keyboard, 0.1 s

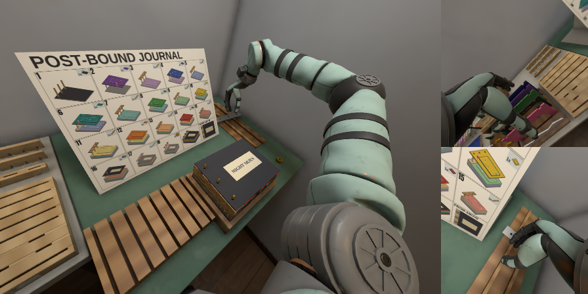R 118 313 538, 17 90 -40, -53 43 73, 27, tips 13 20 105, 17 59 106, 3 59 105. L -386 179 -73, 0 100 0, 68 0 -73, 81, tips 13 10 103, 18 -89 104, 3 -90 105. Base. Head -44 32. Camera 412, 16 69 71, 98 -22 0

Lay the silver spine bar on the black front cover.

R> d2 f5 w13 i3 j2
